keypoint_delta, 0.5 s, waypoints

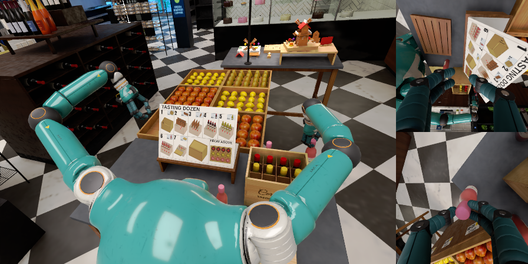R 485 696 742, 30 94 14, -84 33 -43, 18, tips 0 -17 144, 12 18 147, -12 18 146. L -290 474 778, 47 87 -15, 31 -1 95, 26, tips 0 22 146, 12 -21 147, -12 -21 147. Base. Camera 902, -7 61 79, 99 11 0

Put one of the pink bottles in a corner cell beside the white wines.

R459328462493508453512497482t500523488i500478491m500478491 L500501500501499504498499496t500500500i500500500m500500500
